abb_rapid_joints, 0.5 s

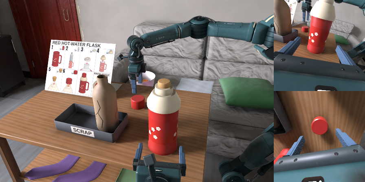R joints 93 33 -105 50 -79 82 -148, 609 -316 117, -1 1 -100, -28 -96 0, 97. L joints 57 24 -52 37 141 -94 78, 553 126 128, -18 -98 -6, -98 18 0, 110. Torso joints 342. Base. Camera 620 603 596, -1 -88 -48, -100 3 -4
T_ROB_R: MoveAbsJ [93.1,32.9,-104.9,50.3,-78.9,82.0,-147.5], vmax, fine, tool0;
T_ROB_R: g_MoveTo 96.5;
T_ROB_L: MoveAbsJ [57.1,24.5,-52.2,36.7,140.7,-94.0,78.2], vmax, fine, tool0;
T_ROB_L: g_MoveTo 110.0;
Set_torso [341.9];
Set_base [0.0,0.0,0.0];

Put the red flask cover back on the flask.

T_ROB_R: MoveAbsJ [90.4,32.1,-105.2,48.7,-79.8,79.7,-149.9], vmax, fine, tool0;
T_ROB_L: MoveAbsJ [57.1,24.4,-52.2,36.6,140.7,-94.1,78.1], vmax, fine, tool0;
